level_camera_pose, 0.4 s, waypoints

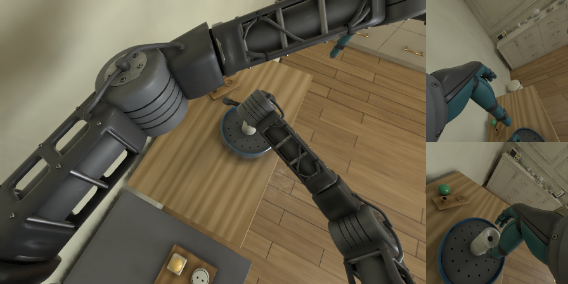R 148 649 361, 0 100 0, 52 1 85, 68, tips 15 5 125, 23 88 126, 6 88 125, -10 40 66. L 279 344 404, 4 98 18, -23 19 -96, 96, tips 15 12 123, 21 -106 124, 4 -106 125, -13 -107 122. Base. Camera 1614, 0 93 36, 100 0 0
R537662340500600500552501585068t500500500i500500500m500500500r500500500 L570586351504598518477519404096t500500500i500500500m500500500r500500500 B500500500

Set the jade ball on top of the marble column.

R537661340500600499552501585068t500500499 L570586351504598518477518405096
